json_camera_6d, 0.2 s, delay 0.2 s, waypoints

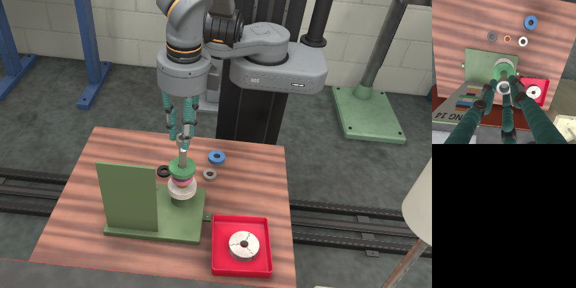R -72 -16 815, -7 74 67, 68 -46 57, 28. Base. Camera 1499, 8 -74 -67
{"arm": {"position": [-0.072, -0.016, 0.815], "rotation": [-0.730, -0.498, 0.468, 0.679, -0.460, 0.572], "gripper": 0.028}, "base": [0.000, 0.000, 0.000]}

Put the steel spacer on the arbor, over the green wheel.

{"arm": {"position": [-0.073, -0.010, 0.821], "rotation": [-0.724, -0.499, 0.476, 0.686, -0.452, 0.570], "gripper": 0.023}, "base": [0.000, 0.001, 0.000]}
